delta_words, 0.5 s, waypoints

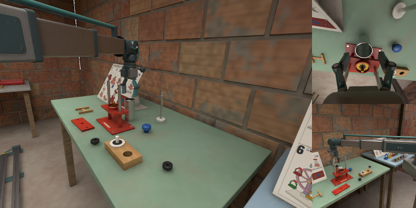R -128 203 797, 0 100 0, 79 0 -62, 76. Base. Camera 353, 2 30 95, 100 -5 0

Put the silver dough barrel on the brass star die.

R down 40 tipaway 0 B500500500
